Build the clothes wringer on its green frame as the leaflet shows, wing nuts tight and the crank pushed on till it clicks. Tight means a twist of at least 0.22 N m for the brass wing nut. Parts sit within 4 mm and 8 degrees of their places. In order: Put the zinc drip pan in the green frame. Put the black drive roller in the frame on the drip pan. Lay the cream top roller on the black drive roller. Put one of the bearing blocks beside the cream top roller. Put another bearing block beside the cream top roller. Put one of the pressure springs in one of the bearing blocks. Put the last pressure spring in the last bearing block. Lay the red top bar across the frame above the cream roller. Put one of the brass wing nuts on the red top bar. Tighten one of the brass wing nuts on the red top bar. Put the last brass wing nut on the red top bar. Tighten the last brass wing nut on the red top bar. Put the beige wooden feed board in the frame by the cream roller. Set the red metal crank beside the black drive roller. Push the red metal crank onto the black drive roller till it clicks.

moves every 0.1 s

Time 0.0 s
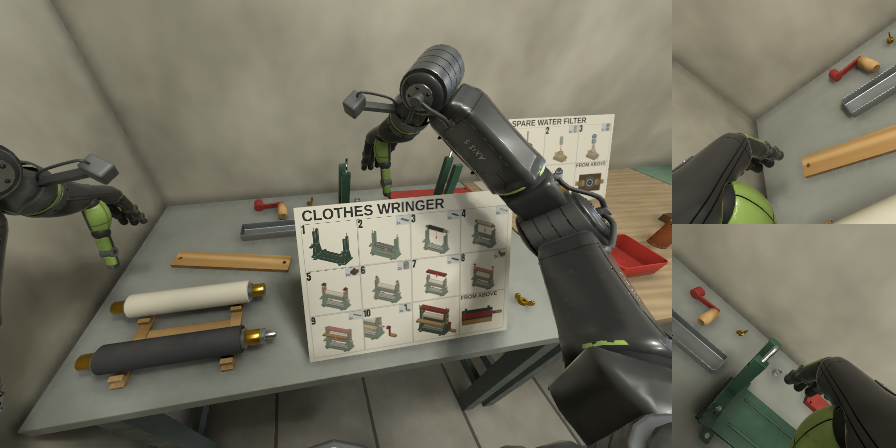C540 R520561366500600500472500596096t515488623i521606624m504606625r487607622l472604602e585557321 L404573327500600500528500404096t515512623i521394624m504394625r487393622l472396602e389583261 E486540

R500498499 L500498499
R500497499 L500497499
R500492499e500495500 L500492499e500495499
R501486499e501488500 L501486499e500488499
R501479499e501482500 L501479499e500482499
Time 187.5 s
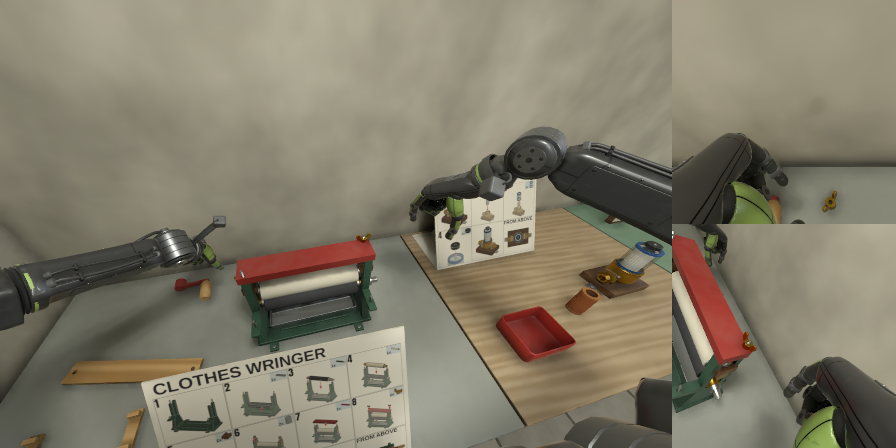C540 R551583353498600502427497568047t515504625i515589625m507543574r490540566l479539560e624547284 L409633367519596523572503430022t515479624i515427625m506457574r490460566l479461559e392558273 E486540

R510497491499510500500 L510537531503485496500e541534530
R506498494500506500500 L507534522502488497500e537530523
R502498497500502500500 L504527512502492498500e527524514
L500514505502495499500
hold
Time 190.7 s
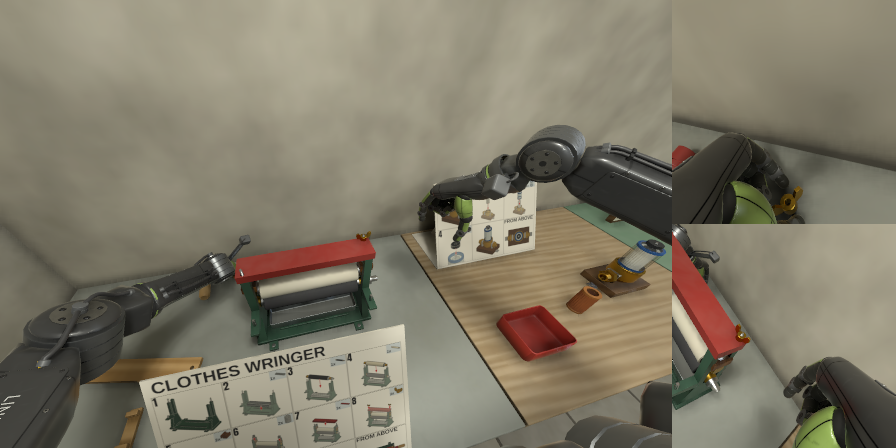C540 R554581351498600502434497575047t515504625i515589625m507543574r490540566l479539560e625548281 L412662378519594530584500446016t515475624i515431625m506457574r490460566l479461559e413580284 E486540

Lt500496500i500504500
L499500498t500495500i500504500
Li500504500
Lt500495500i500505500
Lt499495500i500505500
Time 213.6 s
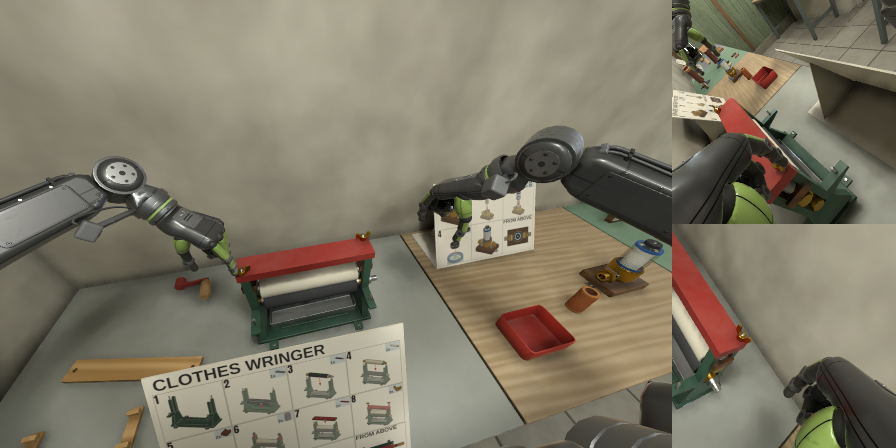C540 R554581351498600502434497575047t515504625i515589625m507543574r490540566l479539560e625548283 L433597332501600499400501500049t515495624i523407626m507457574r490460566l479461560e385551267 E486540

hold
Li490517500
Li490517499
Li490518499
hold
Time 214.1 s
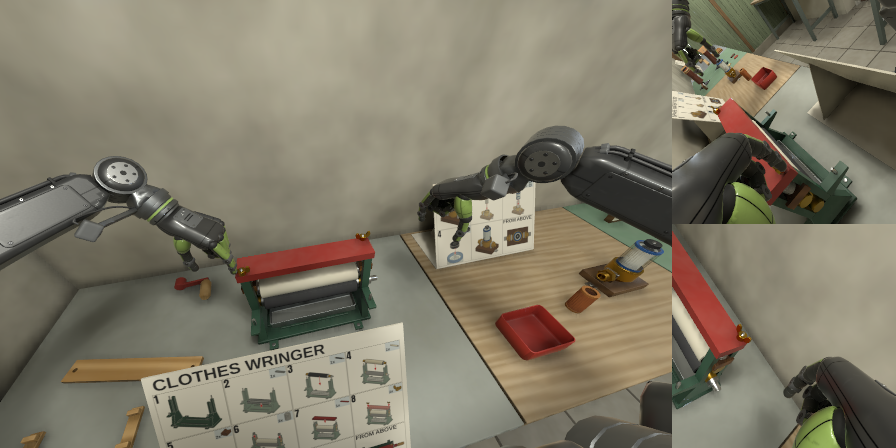C540 R554581351498600502434497575047t515504625i515589625m507543574r490540566l479539560e625548283 L433597332501600499400501501047t515495624i518410626m507457574r490460566l479461560e385551267 E486540

Li492516499
Li492516499
Li491517498
hold
Li491517498
L494499511
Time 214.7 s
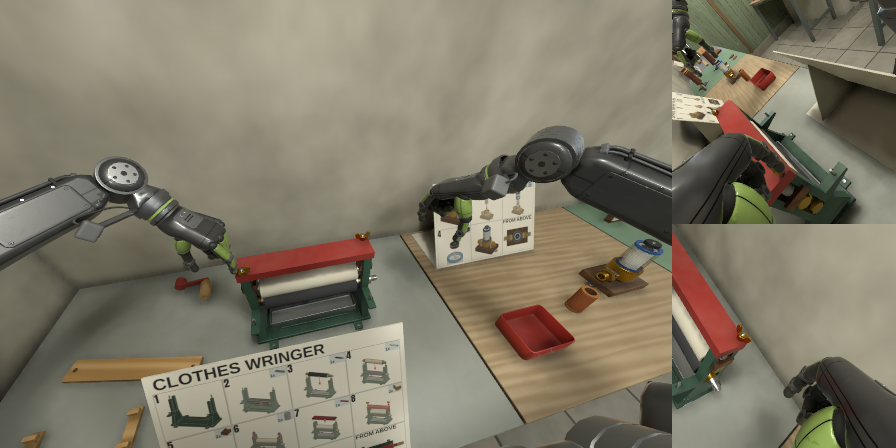C540 R554581351497600502434497575047t515504625i515589625m507543574r490540566l479539560e625548283 L433597332501600498400501502047t515495624i516411625m507457574r490460566l479461560e385551267 E486540

L494499512
hold
hold
Li492517498
L494499509
L495499504
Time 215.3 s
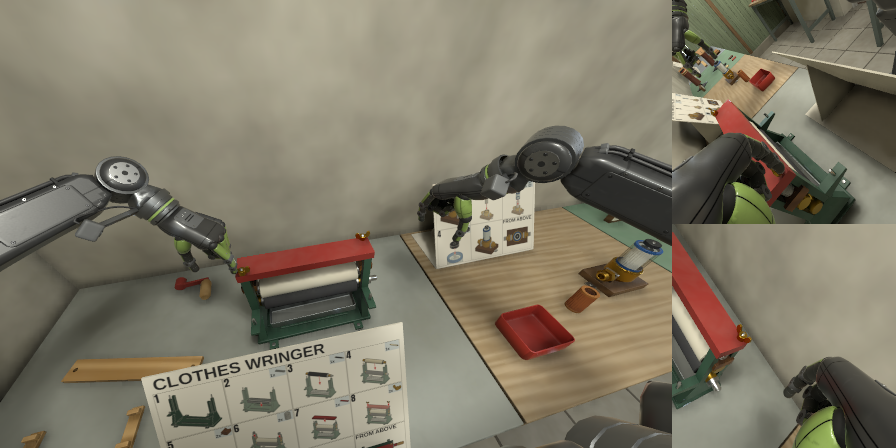C540 R554581351497600502434497575047t515504625i515589625m507543574r490540566l479539560e625548283 L433597332501600498400501502047t515495624i515411625m507457574r490460566l479461560e385551268 E486540

L495498501e493497491
L495497498e493494491
L495492498
L498485498i495505499
L500478497i498491501
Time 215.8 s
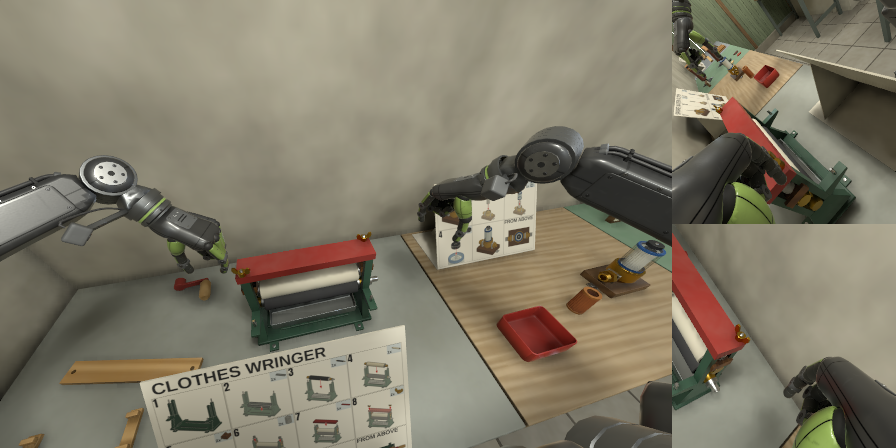C540 R554582351498600501434498575047t515504625i515589625m507543574r490540566l479539560e626548281 L433594329501600500400501498040t515495624i514425625m507457574r490460566l479461560e383549262 E486540

L501475497i500487501
L501480498i502488500
L500490498
L499497499
hold
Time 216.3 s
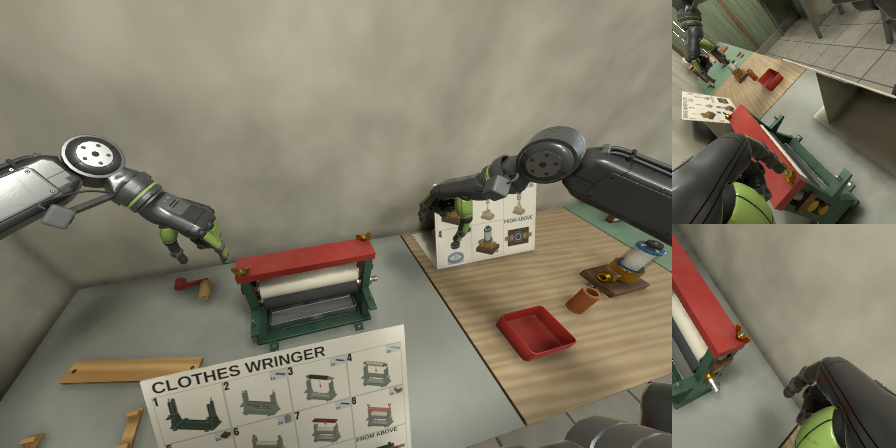C540 R554581351498600502434497575047t515504625i515589625m507543574r490540566l479539560e625548281 L433587329501600500400501497046t515495624i515411625m507457574r490460566l479461560e383546262 E486540

hold
hold
L486505491500494500500t500501500i500499500
L472511484500488500500
L463513479500484499500e477505461
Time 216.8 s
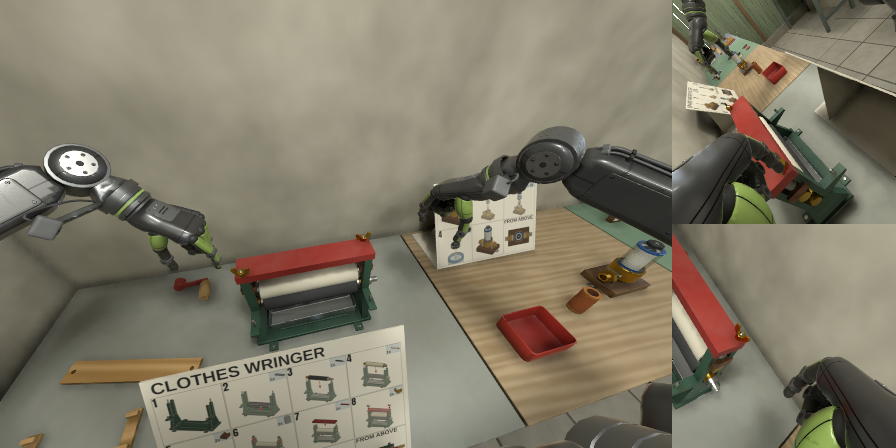C540 R554582350498600501434497575047t515504625i515589625m507543574r490540566l479539560e625548281 L427590326500600500401500489048t515496624i515410625m507457574r490460566l479461560e379548256 E486540

L460513478500482499500
L461512478500481499500
L465511479500481500500
L467510480500481500500
L468509480500480500500
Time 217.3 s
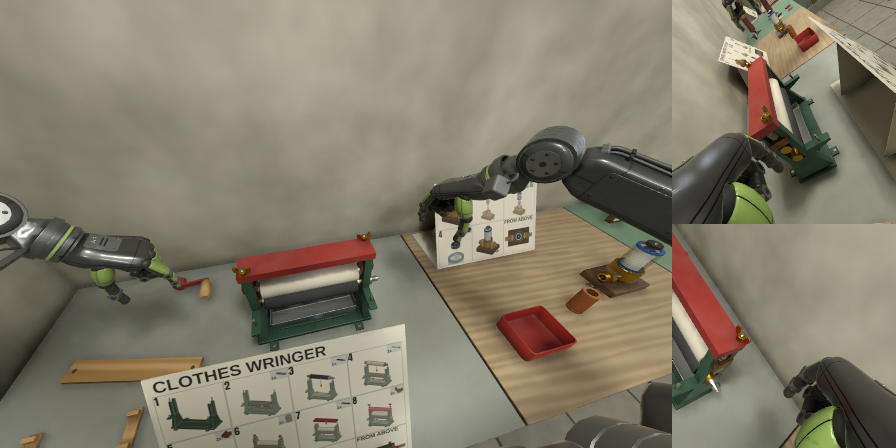C540 R554581351498600502434497575047t515504625i515589625m507543574r490540566l479539560e626548282 L408597314502600501411502455048t515496624i515410625m507457574r490460566l479461560e371551233 E486540

L469508481500480500500
L470508481500481500500
L471509482500481500500
L472511483500481500500
L475514486500482500500
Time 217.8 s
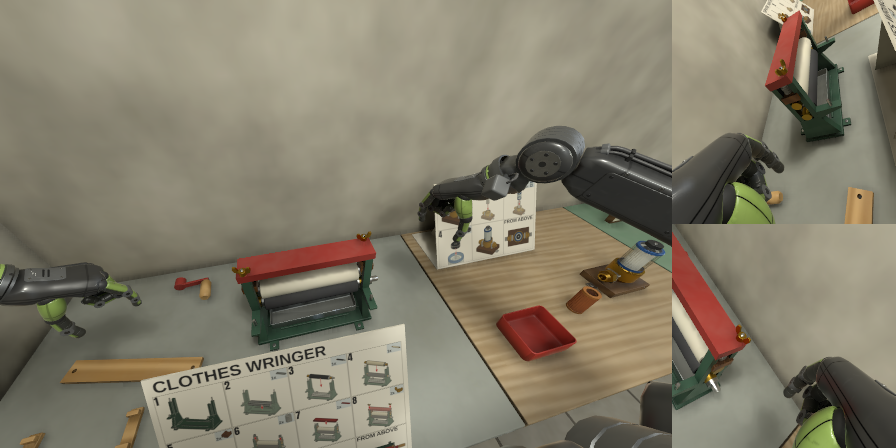C540 R554581351498600502434497575047t515504625i515589625m507543574r490540566l479539560e626548282 L394602305502600501430502428048t515496624i515410625m507457574r490460566l479461560e369553213 E486540

L479517489500482500500
L483522494500482500500
L485527498500481500500
L487531500500481501500
L488534502500481501500
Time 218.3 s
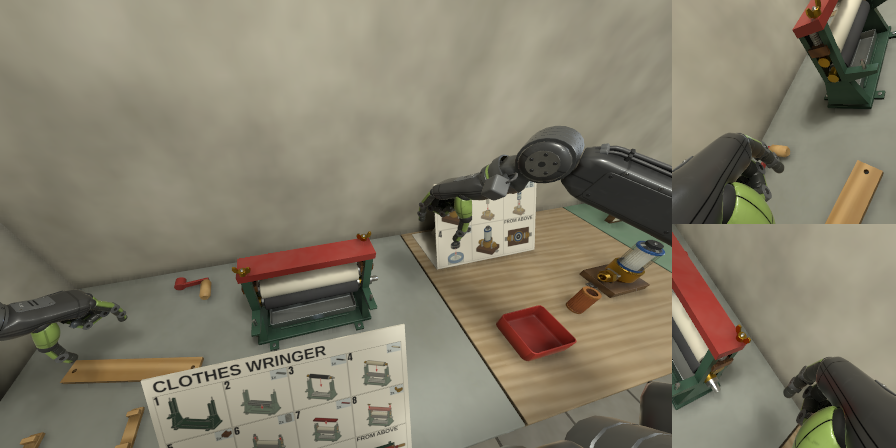C540 R554581351498600502434497575047t515504625i515589625m507543574r490540566l479539560e626548282 L382616301501600502462502407048t515496624i515410625m507457574r490460566l479461560e370555205 E486540

L488537503500480500500
L487539503500480500500
L486542502500481501500
L486544502500482501500e498505516
L489540501500485501500
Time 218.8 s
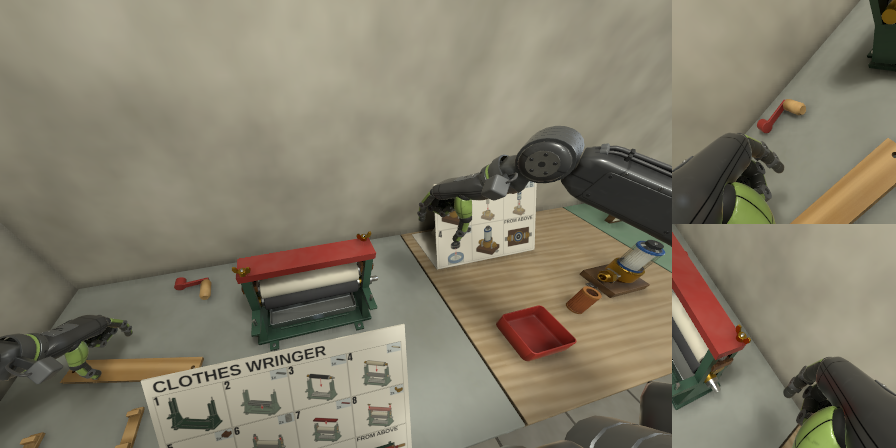C540 R554581351498600502434497575047t515504625i515589625m507543574r490540566l479539560e626548282 L376636303501600501493501400048t515496624i515410625m507457574r490460566l479461560e370558210 E486540

L492531501500489501500
L496517499500494500500
L499504500
L500498499500499501500
hold
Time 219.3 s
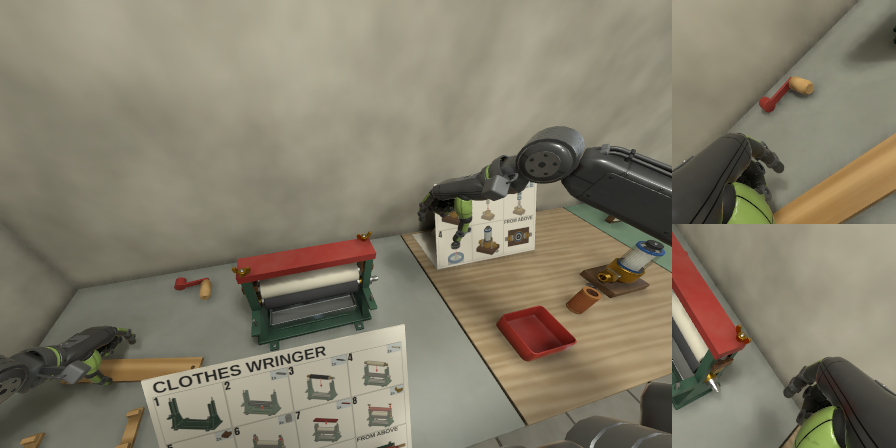C540 R554581351498600502434497575047t515504625i515589625m507543574r490540566l479539560e626548282 L373648303500600501507501400048t515496624i515410625m507457574r490460566l479461560e370560214 E486540

hold
L500508500
L501518500
L501523500
L500521499
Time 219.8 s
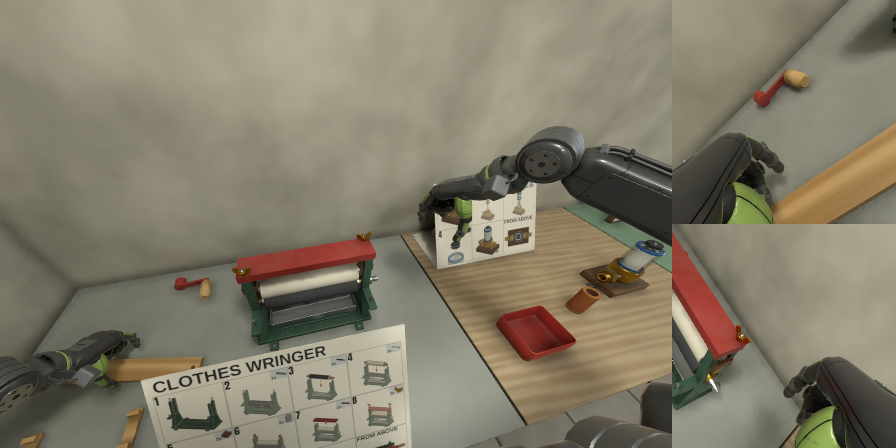C540 R554581351498600502434497575047t515504625i515589625m507543574r490540566l479539560e626548282 L373655303500600500507500400048t515496624i515410625m507457574r490460566l479461560e370562217 E486540

L500519499
L500516499
L500512499
L500508499
L501504500
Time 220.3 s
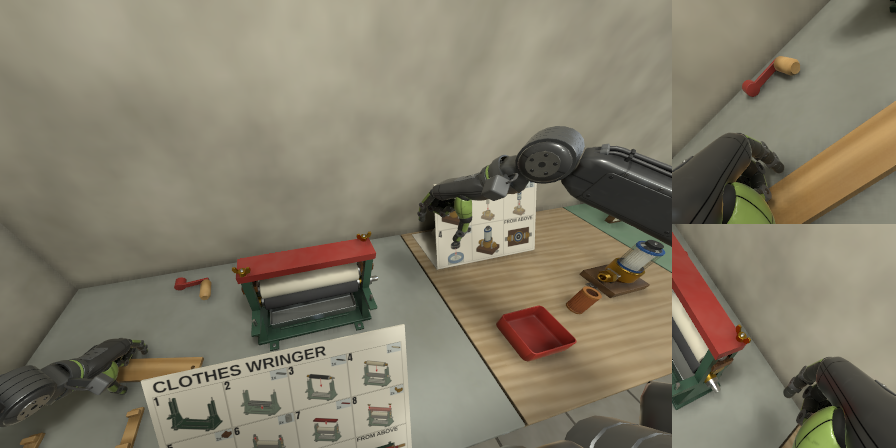C540 R554581351498600502434497575047t515504625i515589625m507543574r490540566l479539560e626548282 L373663303500600501507501400048t515496624i515410625m507457574r490460566l479461560e370566221 E486540

hold
hold
hold
L499500499t500495500i500506500
L499499499
Lt500495500i500506500
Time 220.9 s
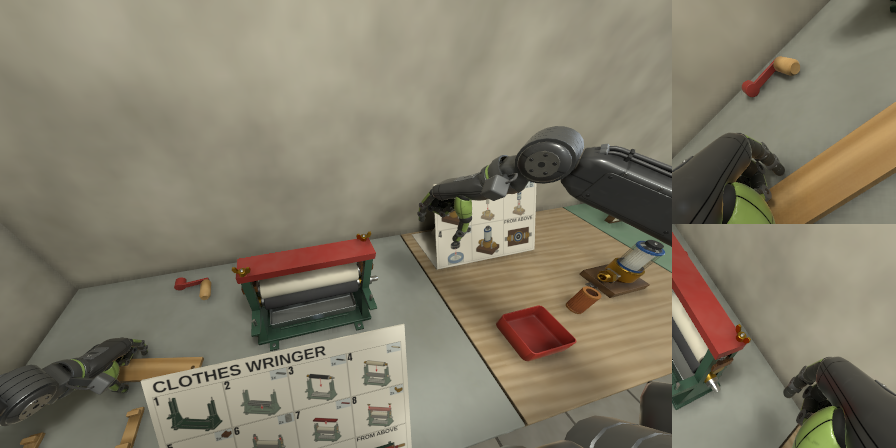C540 R554582351498600502434497575047t515504625i515589625m507543574r490540566l479539560e626548282 L373663303500600501507501400044t515494624i515414625m507457574r490460566l479461560e370566221 E486540

Lt500495500i500506500
Lt500495500i500506500
Lt500495500i500506500
Lt500495500i500505500
Li500505500
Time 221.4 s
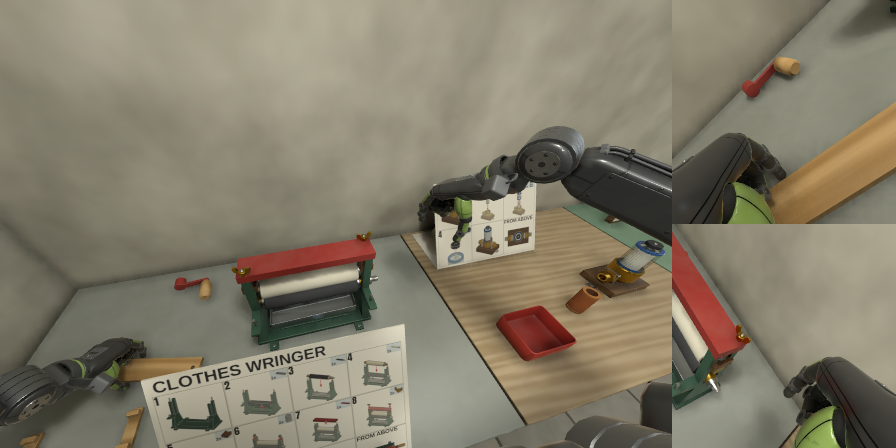C540 R554581351498600502434497575047t515504625i515589625m507543574r490540566l479539560e626548282 L373663303500600501507501400036t515489624i515420625m507457574r490460566l479461560e370566221 E486540

Lt500496500i500505500
Lt500496500i500505500
Lt500496500i500505500
Lt500495500i500505500
Lt501491499i502509499l500500499
Lt502472494i504527493m500500498r500499498l501500498
L500500498500499500500t505455485i507542483m500500497r500500497l501500497
Lt505452481i507546478m500500497r500500497
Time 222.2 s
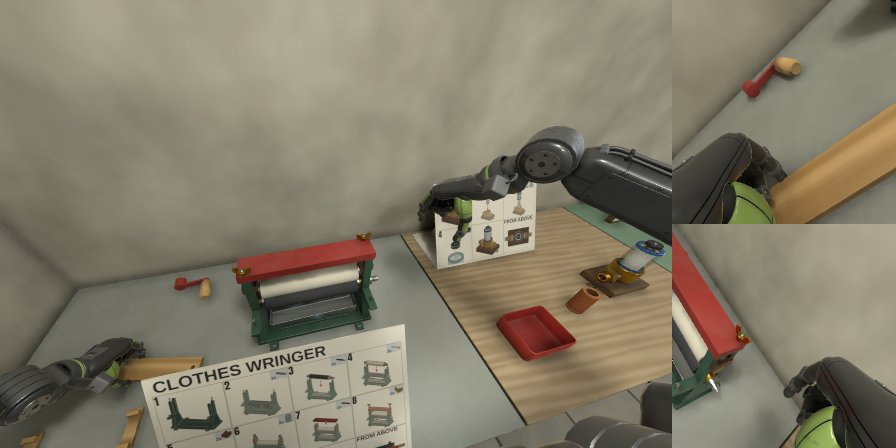C540 R554581351498600502434497575047t515504625i515589625m507543574r490540566l479539560e626548282 L373663303500600501507501400028t515484624i515425625m507456572r490460564l479461558e370566221 E486540

Lt506451480i508548477m500500497r500500497l501500497
Lm500500497r500500497
L500497499m500500497r500500497l501499498
L500488500t505454481m500500497r500500497l500500498
L502475501500501500500i509551476m500500497l500500498
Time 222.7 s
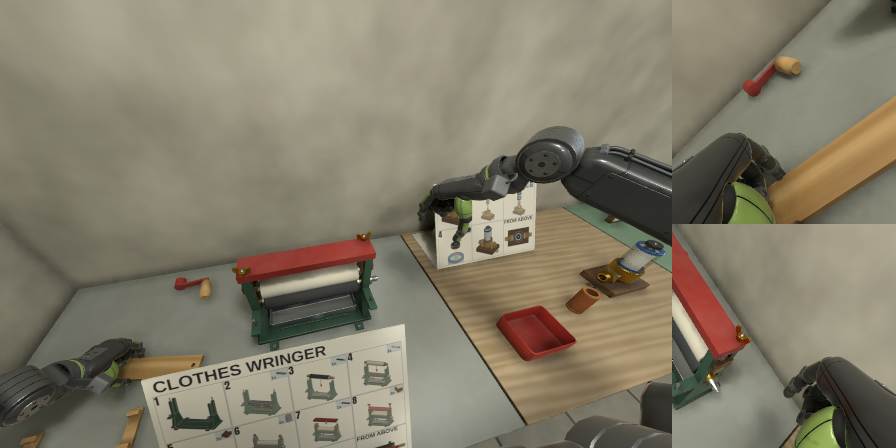C540 R554581351498600502434497575047t515504625i515589625m507543574r490540566l479539560e626548282 L373662303500600501508501400026t515480624i514422625m507456567r490460560l479461554e370565220 E486540

L508461503498502500500i509552476m500500497r500499497l500500498
L515453505496503501500
L521450507495503501500m500499498l500499499e498484498
L524450507495502500500
L527451506496502500500t505456482m500499498r499499499l500499499
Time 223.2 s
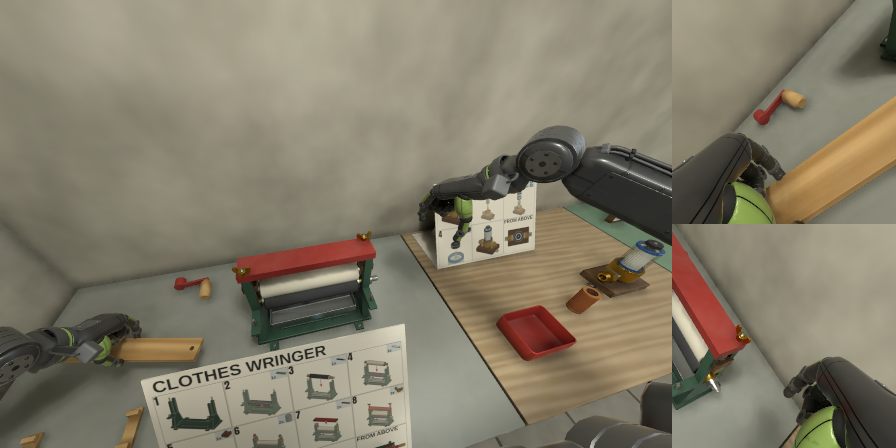C540 R554581351498600502434497575047t515504625i515589625m507543574r490540566l479539560e626548282 L381638306499600495504495400026t515480624i514422625m507456564r490459557l479460552e369557216 E486540

L528453504496502500500
L529454503496501500500
L531454502497500500500r500498499l500499499
L533455501498500501500
L534457500498500501500
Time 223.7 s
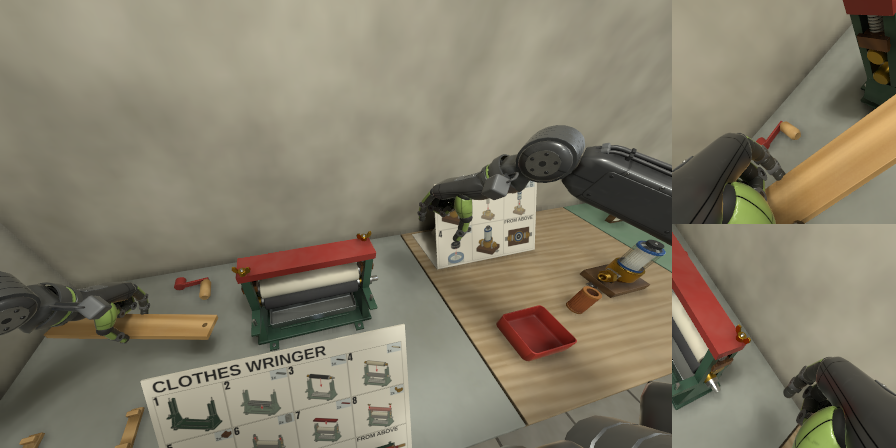C540 R554581351498600502434497575047t515504625i515589625m507543574r490540566l479539560e626548282 L397614309499599489503489401026t515480624i514422625m507455562r490457556l478459551e369553219 E486540

L535459498
L537460497499500500500e503486520
L539462496e504482522
L540464495499499500500e505483525
L542468493500498500500e507484527
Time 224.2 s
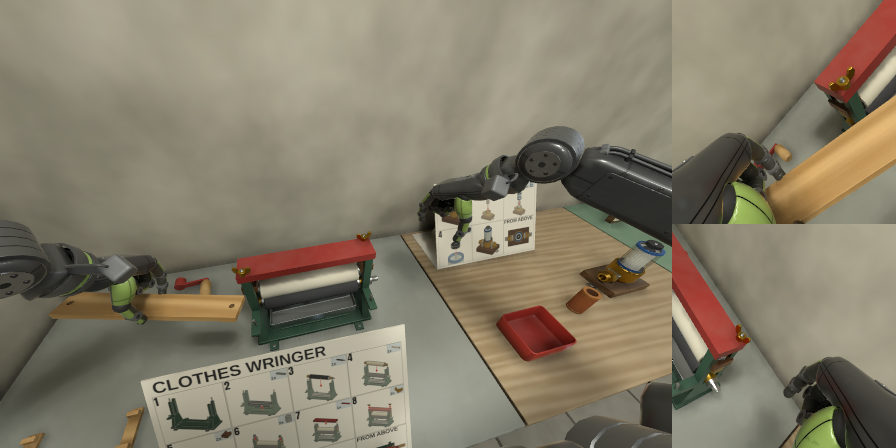C540 R554582351498600502434497575047t515504625i515589625m507543574r490540566l479539560e626548282 L418594308499599487504487401026t515480624i514422625m507455562r490457556l478458551e370546230 E486540

L544470493501498500500
L546475492501498500500
L548479492501498500500
L550487493502498500500
L551494494502497500500e528479544
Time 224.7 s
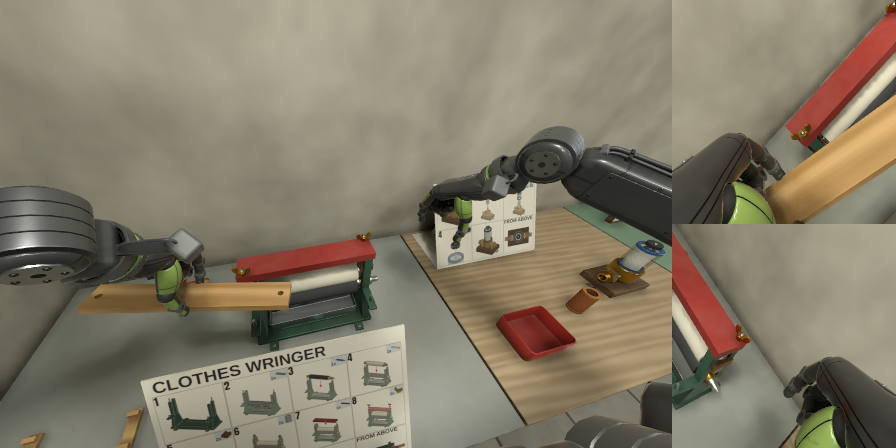C540 R554582351498600502434497575047t515504625i515589625m507543574r490540566l479539560e625548282 L443583305499599490508490401026t515480624i514422625m507455562r490457556l478458551e378535249 E486540

L551503497503497500500
L549512500503497500500
L546521504503497499500
L541527508504496499500
L536532512505496499500t504456482
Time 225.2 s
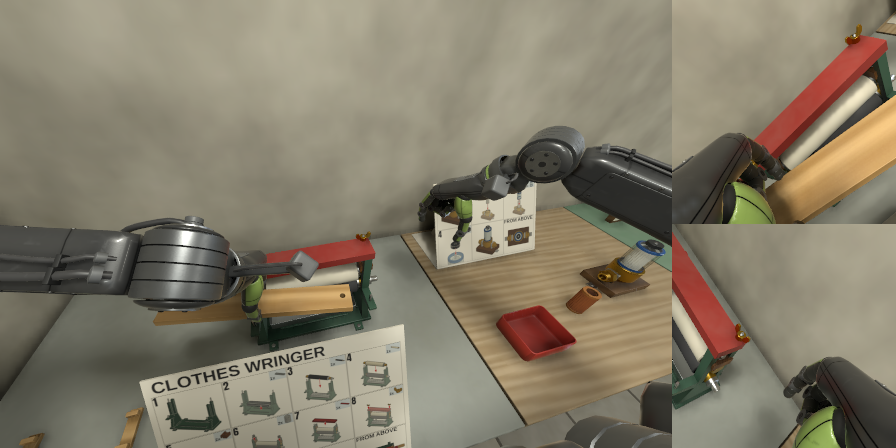C540 R554581351498600502434497575047t515504625i515589625m507543574r490540566l479539560e625548282 L469591308499600495514495401026t515480624i514422625m507455562r490457556l478458551e397532275 E486540

L532536514505496499500e539519533
L527539517505496499500e537521527
L523540520506495500500e533526523
L519541522506495500500e530531519
L516539523507495500500e526532515
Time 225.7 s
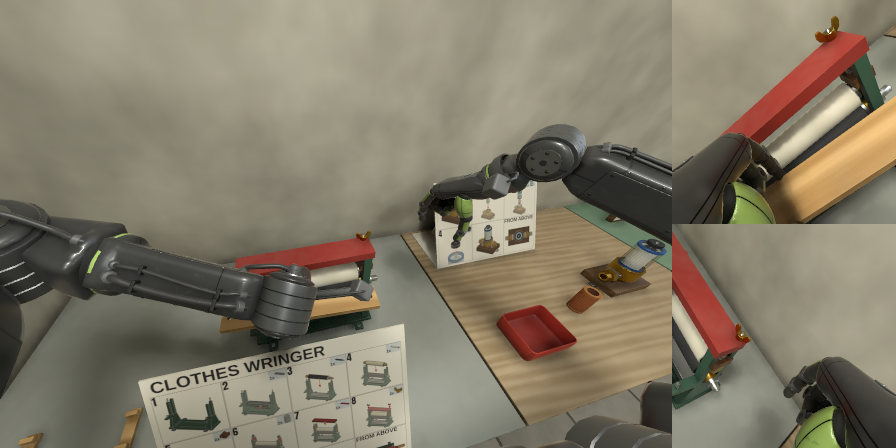C540 R554581351498600502434497575047t515504625i515589625m507543574r490540566l479539560e625548281 L483613319498600504522504403026t515480624i514422625m507455562r490457556l478458551e416544289 E486540

L511533520506496500500e521528510
Re500498500 L506526515505497500500e516520505
L501513507503498499500
L499502502
hold
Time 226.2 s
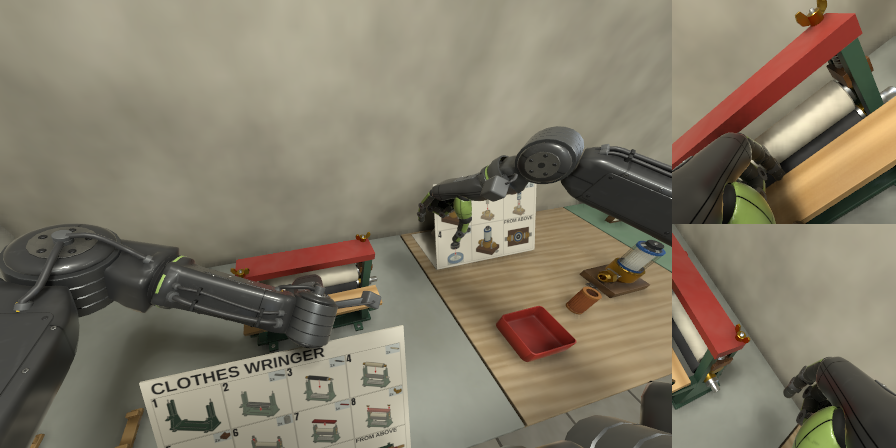C540 R553582350498600502434497575047t515504625i515589625m507543574r490540566l479539560e625548281 L487625326498599511526511404026t515480624i514422625m507455562r490457556l478458551e422554292 E486540

hold
hold
hold
hold
L498497499
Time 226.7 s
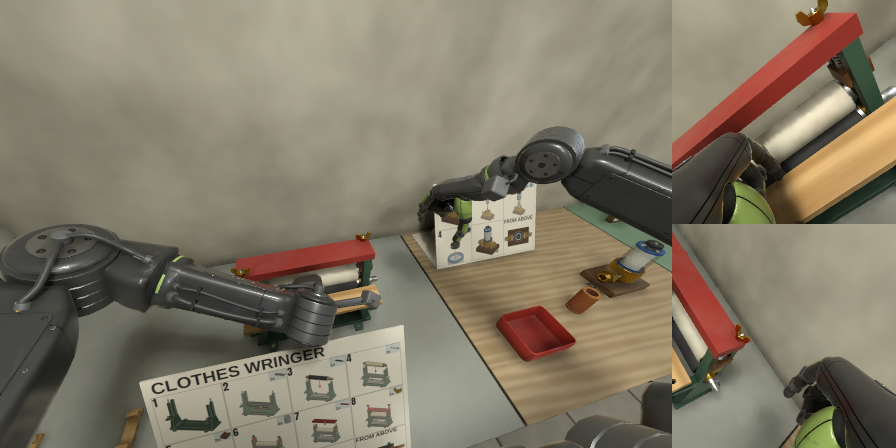C540 R554582351498600502434497575047t515504625i515589625m507543574r490540566l479539560e625548281 L487625327498599511527511404026t515480624i514422625m507455562r490457556l478458551e422553292 E486540

hold
hold
hold
L499500504501500501500
L499501508
